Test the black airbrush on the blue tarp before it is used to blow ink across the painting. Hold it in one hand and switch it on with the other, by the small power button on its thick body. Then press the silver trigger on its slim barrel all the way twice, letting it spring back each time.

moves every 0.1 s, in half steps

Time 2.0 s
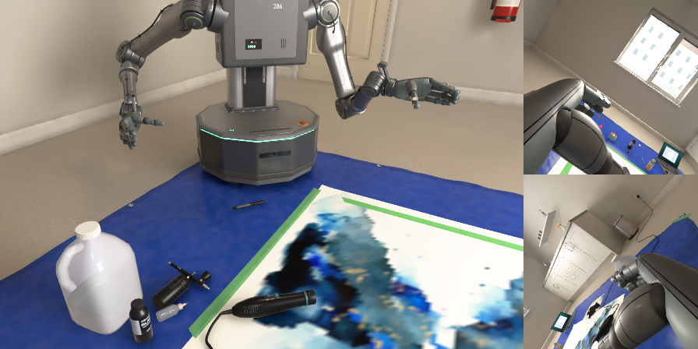C528 R399613555585502448448502415114t518487647i525624648m505625649r485625645l467623622e353568672 L646579539521522405404526485114t518513647i525376648m505376649r485375645l467377622e605621658

R500502500 L500502500
R501502494499498506500t500503501i500496501m500496500r500496500l500497501 L495502492500502500500
R505504484499496516500t500507501i500493501m500493500r500493500l500495503 L487502480502504501500
R514508462495490539500t500510501i500491500m500490500r500491500l500493503 L468504452505508503500
R527514434493484564500t500510500i500491500m500490500r500490500l500494503 L445504421510514506500
R537522405486482583500t500510500i500491500m500490500r500490500l500495502 L426504398516518505500
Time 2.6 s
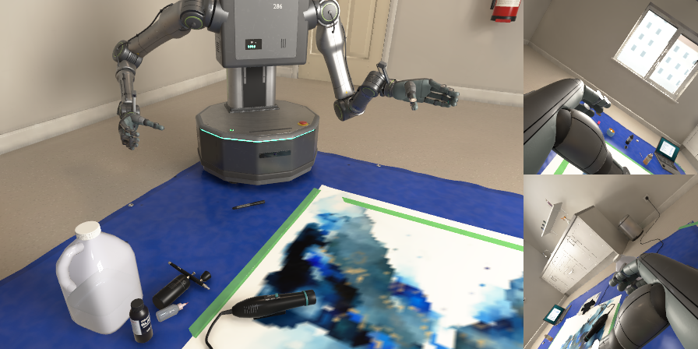C528 R401614550586515452452492413097t518498648i525613649m505614649r485614645l467615626e350567667 L641579533517525405404525489114t518513647i525376648m505375649r485375645l467377622e601622652

R548528384483482593500t500510500i500490500m500490500r500489500l501495502 L416504385520520505500
R553534373478486590500t500511500i500490500m500489500r500490500l501493503 L412504384524522503500
R558536369475490583500t500510500i500490500m500490500r500490500l500491503 L409502385525524501500
R554536378474494569500t500511500i500495500m500497500r500495500l500491502 L413500397524524499500
R548532396475496555500t500498500i500500499m500499500r500499500l500498500 L423500412521522496500
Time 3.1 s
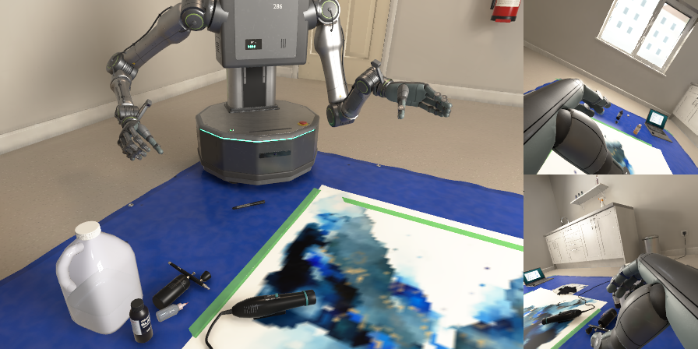C528 R410622525569556454476457413066t518515648i525598649m505599649r485599645l467603630e351580647 L623580510502539408403523507114t518513647i525376648m505375649r485375645l467377622e588621627

R541530410478498543500t500498500i500499500m500498500r500499500l500498500 L433500426519520495500
R539530414479498539500t500505499i500496500m500498500l500497500 L435502430518520497500
R545536401475496544500t501524497i500488499m500494499 L426500419522524495500
R554540385474494550500t500499500i501500500m500499500r500499500l500500499 L411500408525528494500
R561546371472492558500t500492500i500504500l500500499 L400500399527532491500
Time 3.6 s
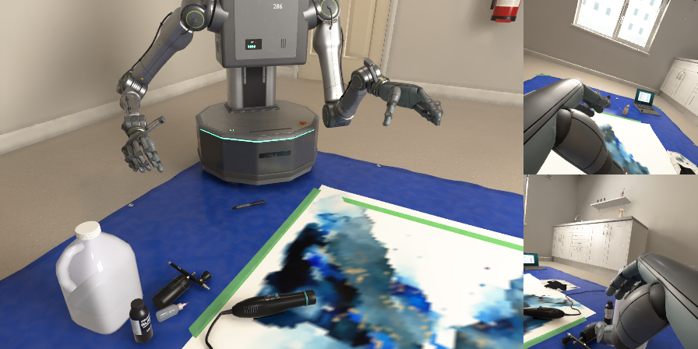C528 R417627509553565446491441420048t518527647i525590649m505595649r485598645l467600630e363597634 L610581496492551414406524523114t518513647i525376648m505375649r485375645l467377622e581616611

R567550358472488565500 L396500398525534490500
R567552353473486570500 L394500397523538489500
R565552357479482572500t500499500l500500501 L393500399523540489500
R561548364486476572500 L391500398522542488500
R560548365494470571500 L390500400522542488500
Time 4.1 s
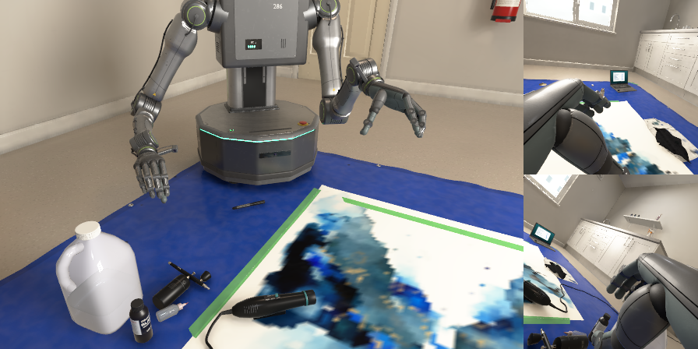C528 R430638478525574438531433432064t518514648i525597649m505596649r485597645l467600630e383612608 L585582473475568431418524552114t518513647i525376648m505375649r485375645l467377622e574606593

R558546364504462570500 L389502401519542488500
R555544365511458566500 L392502405517542487500
R550538373520456559500 L398502414515540488500
R542532390522460549500 L411502427511536490500
R530522417520468536500 L432500446509526494500
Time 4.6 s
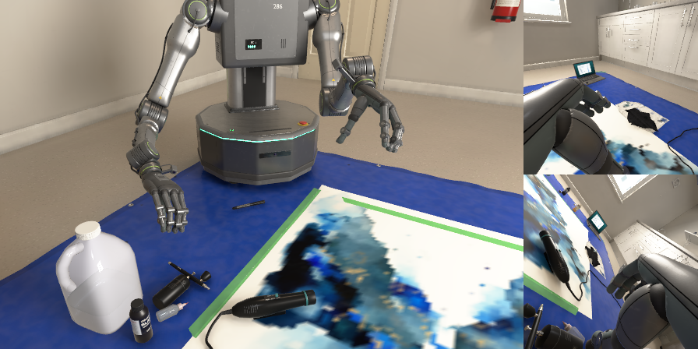C528 R440648452507585448572460444064t518514648i525597649m505596649r485597645l467600630e399608574 L563583455464578449439522576114t518513647i525376648m505375649r485375645l467377622e569592577

R521514447516478524500 L455500466505518496500
R510506473 L477500484
R505502489
hold
hold
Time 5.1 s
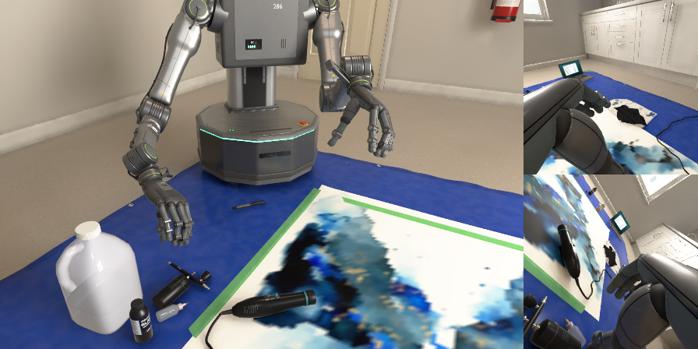C528 R442650445502589455581472449064t518514648i525597649m505596649r485597645l467600630e404603562 L557583451462580453446522581114t518513647i525376648m505375649r485375645l467377622e568588573

hold
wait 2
R500506500 L500506500
R500518500e501518498 L500520500e501516498
R500538500e501536498 L500538500e501536498
R500556500e503552499 L502558501e500554500
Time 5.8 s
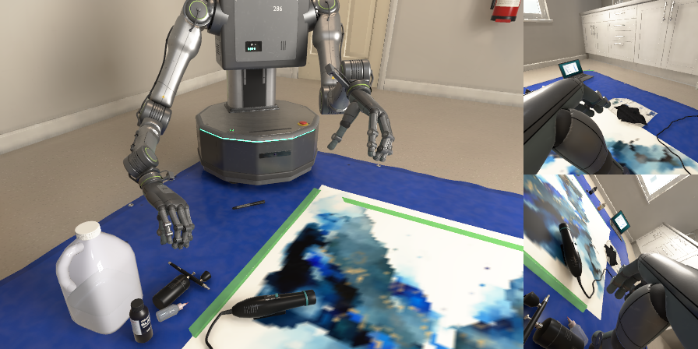C528 R442654445502589455581472449064t518514648i525597649m505596649r485597645l467600630e404605562 L557587451462580453446522581114t518513647i525376648m505375649r485375645l467377622e568590573

R500566500e504558498 L502566501e501560503
R500564500e503556499 L502564501e501558503
R502558501e503556499 L499558502e500556500
R502554501e500554500 L499554502e501554498
R502550501e498554499 L499550502e501552498
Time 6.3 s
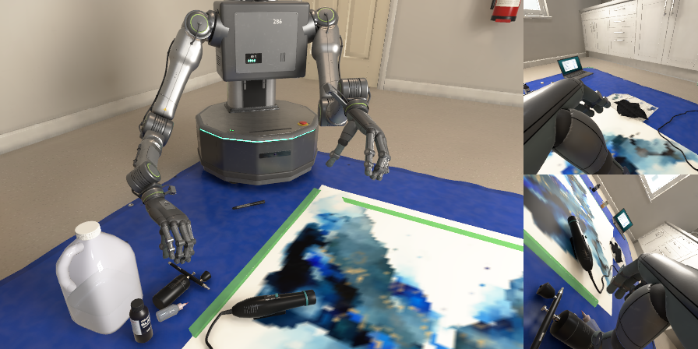C528 R442665445502589455581472449064t518514648i525597649m505596649r485597645l467600630e405616562 L557598451462580453446522581114t518513647i525376648m505375649r485375645l467377622e568602573

R500540500e496550500 L502540501e503546495
hold
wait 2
R499500502
hold
hold
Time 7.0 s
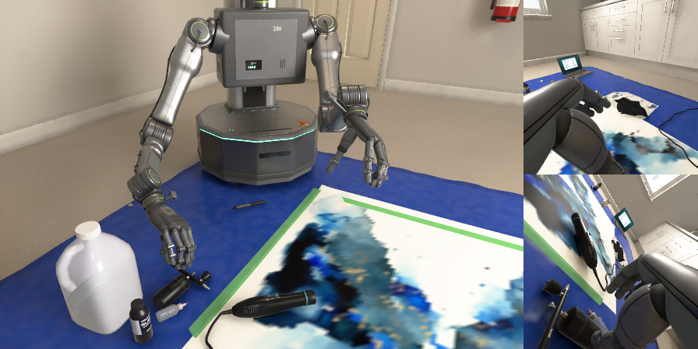C528 R442670445502589455581472449064t518514648i525597649m505596649r485597645l467600630e404622562 L557603451462580453446522581114t518513647i525376648m505375649r485375645l467377622e569608573

R493506496
R485512491
R475528480501500503500
R468544471
R471562463
